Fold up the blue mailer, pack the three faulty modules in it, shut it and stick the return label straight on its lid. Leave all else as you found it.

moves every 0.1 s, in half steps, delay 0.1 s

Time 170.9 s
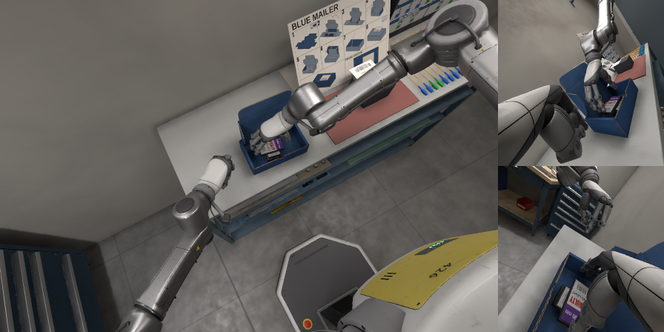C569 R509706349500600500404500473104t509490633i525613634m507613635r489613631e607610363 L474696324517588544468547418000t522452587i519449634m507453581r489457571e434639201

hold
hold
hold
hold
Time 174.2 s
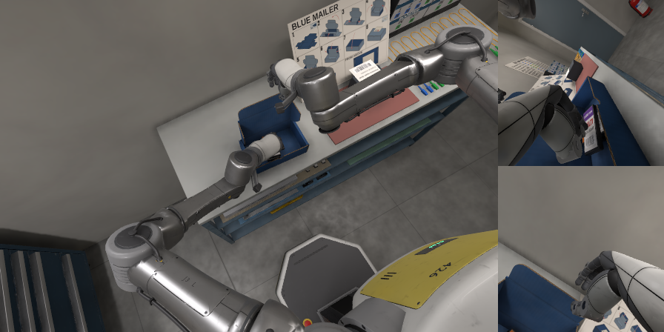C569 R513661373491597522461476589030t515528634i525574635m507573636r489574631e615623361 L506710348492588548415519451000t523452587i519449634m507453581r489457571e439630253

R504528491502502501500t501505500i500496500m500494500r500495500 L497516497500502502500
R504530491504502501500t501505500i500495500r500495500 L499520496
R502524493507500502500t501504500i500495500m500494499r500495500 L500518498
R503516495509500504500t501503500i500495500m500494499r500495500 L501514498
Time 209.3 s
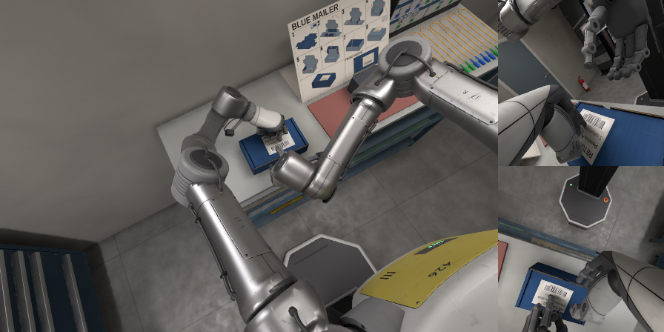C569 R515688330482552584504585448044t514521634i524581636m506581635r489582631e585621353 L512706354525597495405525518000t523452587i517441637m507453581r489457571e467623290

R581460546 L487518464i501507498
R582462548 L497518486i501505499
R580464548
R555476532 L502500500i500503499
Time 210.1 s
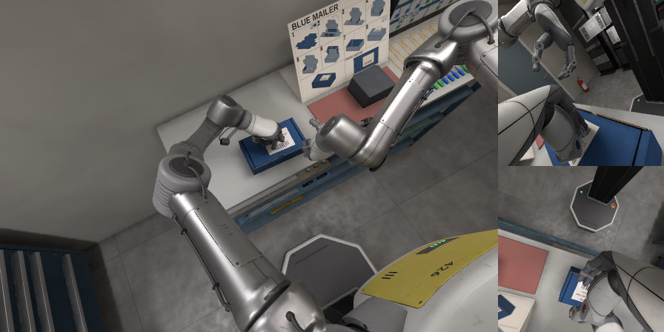C569 R539677344483552584503585448049t513518634i524584635m506584635r489584631e611610363 L510706349525597495405526518000t523452587i519449634m507453581r489457571e462621286

L545502567
L536512547
L520520522i500498501
R499498496 L505514505
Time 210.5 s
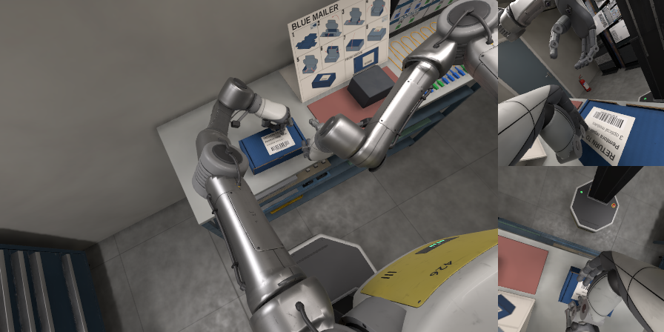C569 R539677344483552584503585448049t513518634i524584635m506584635r489584631e611610363 L518706363525597494405526518000t522453587i519451634m507453581r489457571e480630296

Li499498501
L501502494i499497501
L501490494
L500464490500498500500
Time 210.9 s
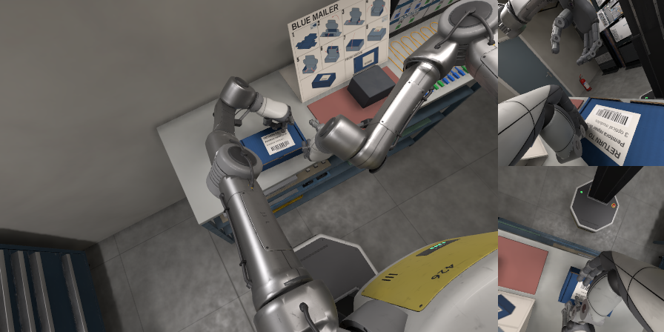C569 R539677344483552584504585448049t513518634i524584635m506584635r489584631e611610363 L519707364525597495405526518000t522452587i519450634m507453581r489457571e485632296

L496436483500494500500
L480438470501484498500i500501500e413432472
L463462460503472495500
L453478458502466493500
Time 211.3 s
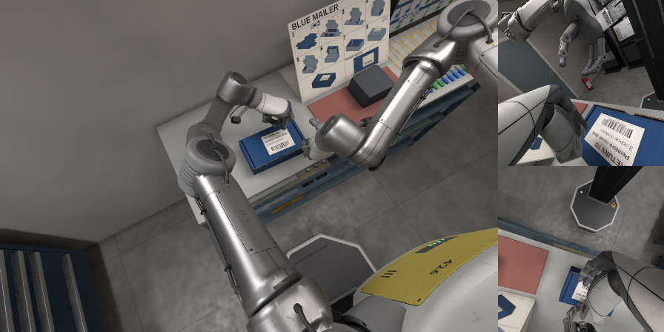C569 R539677344483552584503585448049t513518634i524584635m506584635r489584631e611610363 L517698361525597496404526512000t523452587i518448635m507453581r489457571e470619293

L451482459502464493500
L453484460502464493500
L454484462502464493500
L456482461503466495500
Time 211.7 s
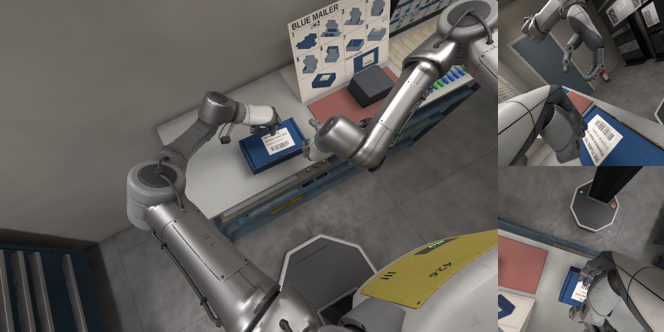C569 R539677344483552584504585448049t513518634i524584635m506584635r489584631e611610363 L507694353529596506405529487000t523452587i519449634m507453581r489457571e450614277

L455484459503466495500
L456486461503466495500
L456486463502466493500
L458486463502466493500
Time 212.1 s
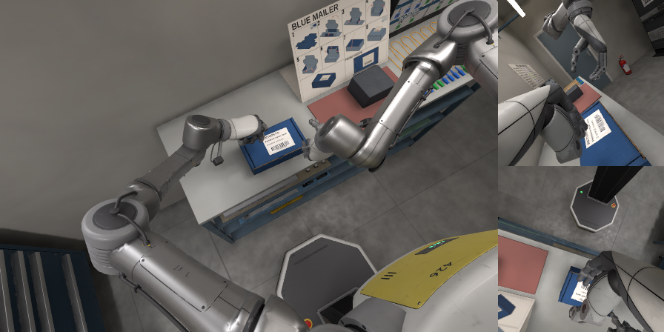C569 R539677344483552584504585448049t513518634i524584635m506584635r489584631e611610363 L497690346529594515413533464000t523452587i519449634m507453581r489457571e437612259

L458486461503466495500
L458484463503466495500
L456484463503464495500
L458486463503464495500
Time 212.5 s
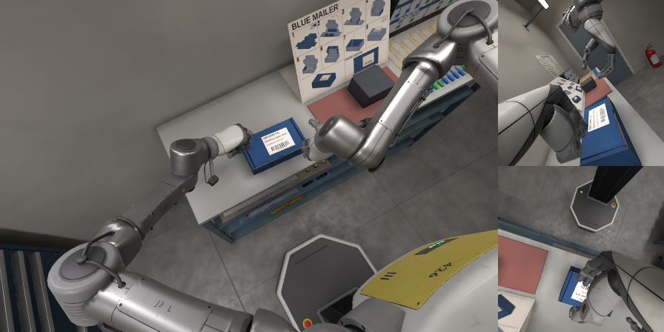C569 R539677344483552584504585448049t513518634i524584635m506584635r489584631e611610363 L487687338528593525427537443000t523452587i519449634m507453581r489457571e429613240

L458486463503466495500
L458486463503466495500
L460484464503466495500
L474490478501478498500
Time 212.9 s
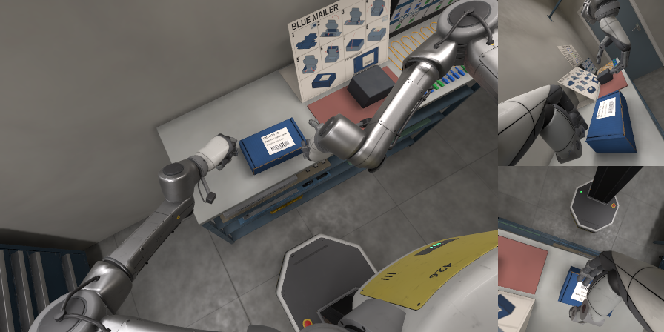C569 R539677344483552584504585448049t513518634i524584635m506584635r489584631e611610363 L477684331524591533446541427000t523452587i519449634m507453581r489457571e426615221

L492496492
L502498500500498500500
hold
hold
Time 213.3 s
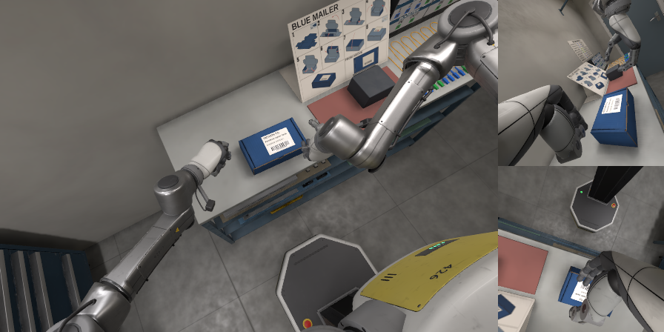C569 R539677344483552584504585448049t513518634i524584635m506584635r489584631e611610363 L473683328521591536454542422000t523452587i519449634m507453581r489457571e426617214

R503498497
hold
hold
hold
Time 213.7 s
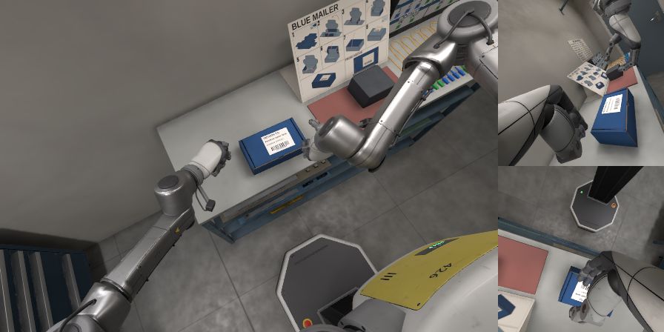C569 R539677344483552584504585448049t513518634i524584635m506584635r489584631e611610363 L473683328521591536454542422000t523452587i519449634m507453581r489457571e426617214

hold
hold
hold
hold
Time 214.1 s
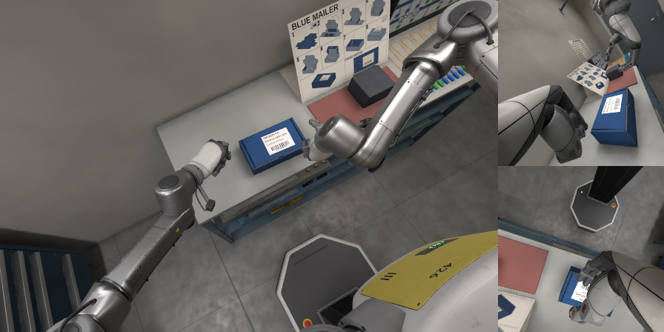C569 R539677344483552584504585448049t513518634i524584635m506584635r489584631e611610363 L473683328521591536454542422000t523452587i519449634m507453581r489457571e426617214

hold
hold
hold
hold
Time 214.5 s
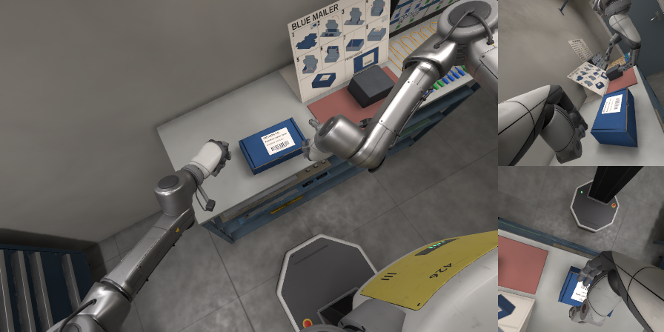C569 R539677344483552584504585448049t513518634i524584635m506584635r489584631e611610363 L473683328521591536454542422000t523452587i519449634m507453581r489457571e426617214

done
